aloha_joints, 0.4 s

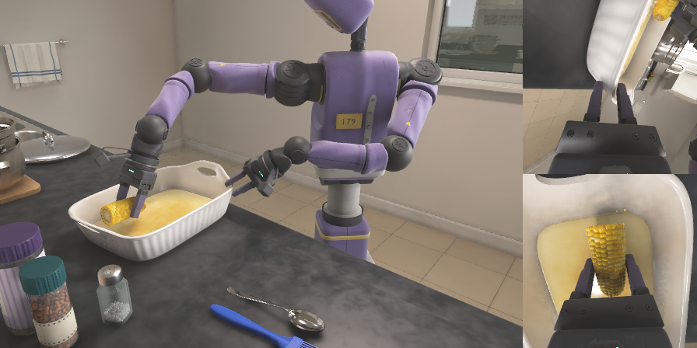R joints 56 102 -78 87 80 -45 -147, 261 -549 970, 30 -34 -89, -63 -77 9, 43. L joints 54 -21 -88 79 -125 41 -95, 177 -319 975, -14 -83 -55, -8 -54 84, 20. Torso joints 414. Camera 1047 -295 1366, -92 5 -38, 5 100 -1
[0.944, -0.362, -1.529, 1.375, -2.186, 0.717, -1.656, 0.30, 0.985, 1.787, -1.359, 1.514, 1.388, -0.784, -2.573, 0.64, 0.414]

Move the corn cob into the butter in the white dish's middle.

[0.943, -0.365, -1.530, 1.367, -2.181, 0.709, -1.667, 0.23, 1.009, 1.961, -1.477, 1.886, 1.177, -0.747, -2.263, 0.55, 0.413]
